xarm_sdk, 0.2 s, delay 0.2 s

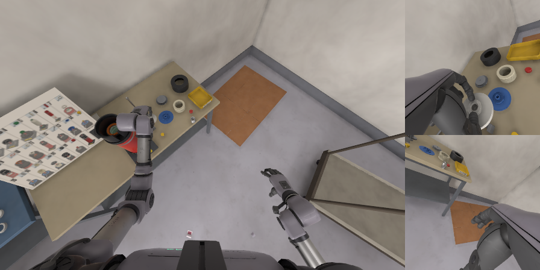R 230 -340 173, 0 0 -100, 99 15 0, 96, tips 15 -12 123, 26 105 124, 5 106 125, -16 106 122, -40 102 103. L 561 308 234, 4 1 -100, -99 -13 -4, 10, tips 15 -30 108, 23 -65 110, 5 -45 63, -12 -42 56, -28 -40 51. Base. Camera 215 1 924, 35 1 -94, 2 -100 0
right.set_servo_cartesian([229.8, -339.8, 172.6, 179.9, -0.1, 98.8])
right.set_gripper_position(850)
right.move_thumb(15.0, -12.1, 123.1)
right.move_index(25.9, 105.4, 124.4)
right.move_middle(5.0, 106.3, 125.3)
right.move_ring(-16.1, 106.2, 121.7)
right.move_little(-39.7, 102.0, 103.2)
left.set_servo_cartesian([561.4, 308.3, 234.3, -177.6, 0.1, -82.8])
left.set_gripper_position(85)
left.move_thumb(15.1, -30.2, 108.3)
left.move_index(22.5, -64.8, 109.7)
left.move_middle(5.0, -44.7, 62.7)
left.move_ring(-11.7, -42.0, 55.8)
left.move_little(-27.6, -39.5, 51.2)
base.move(0.0, 0.0, 0.0)

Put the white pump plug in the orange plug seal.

right.set_servo_cartesian([229.9, -339.6, 172.6, 179.9, 0.0, 98.8])
left.set_servo_cartesian([534.3, 356.4, 318.5, -177.8, 0.3, -71.1])
left.set_gripper_position(0)
left.move_thumb(17.1, -39.7, 104.1)
left.move_index(21.5, -55.5, 105.3)
left.move_middle(5.0, -44.8, 62.7)
left.move_ring(-11.5, -41.6, 56.4)
left.move_little(-27.4, -39.6, 51.2)
